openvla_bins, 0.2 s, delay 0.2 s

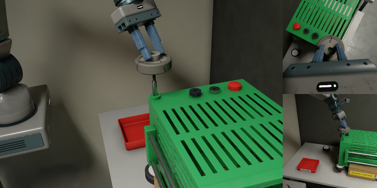R 29 -102 669, 42 90 6, -71 37 -60, 34. Base. Camera 691, -7 -88 -47

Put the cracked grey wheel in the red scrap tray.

121 112 157 127 117 122 0 128 128 128
